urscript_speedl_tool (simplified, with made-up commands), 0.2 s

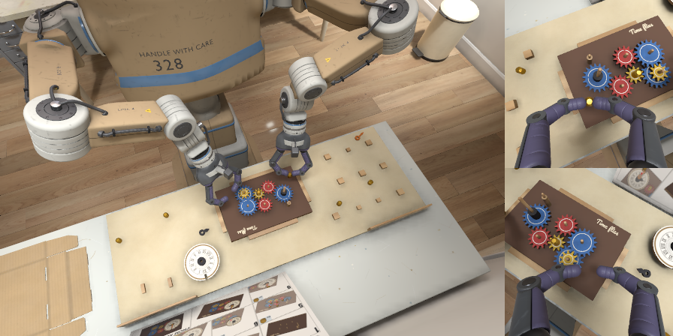R -73 760 290, 38 87 -32, -63 -1 -77, 21, tips 0 -19 130, 0 18 131. L 97 764 353, -1 87 -50, -100 0 2, 8, tips 0 13 130, 0 -11 131. Base. Camera 1651, -2 90 44, 100 2 0

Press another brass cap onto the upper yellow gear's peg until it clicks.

right: speedl(in_tool([-0.122, 0.177, -0.069, 0.00, 0.00, 0.00]), a=5)
right: rq_move(208)
right: set_thumb([0.000, 0.000, 0.000])
right: set_index([0.000, 0.000, 0.000])
left: speedl(in_tool([0.057, 0.177, 0.042, 0.10, 0.00, -0.18]), a=5)
left: rq_move(255)
left: set_thumb([0.000, -0.010, -0.005])
left: set_index([0.000, 0.016, -0.004])
set_base([0.000, 0.000, 0.00])
